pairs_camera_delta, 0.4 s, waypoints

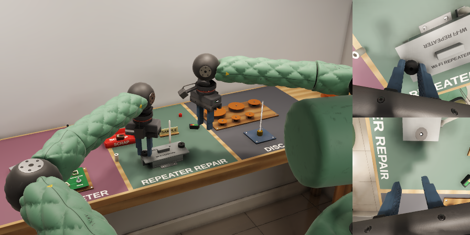R 100 21 1370, 2 88 47, -61 -37 71, 38. L -107 116 1345, 2 88 47, 97 10 -22, 24. Camera 1560, -2 -88 -47

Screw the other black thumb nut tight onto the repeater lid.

R: position x=+0 y=+0 z=+0 | L: position x=+0 y=+0 z=+0 rotation rx=-0.1 ry=+0.2 rz=+0.1 grip=+10
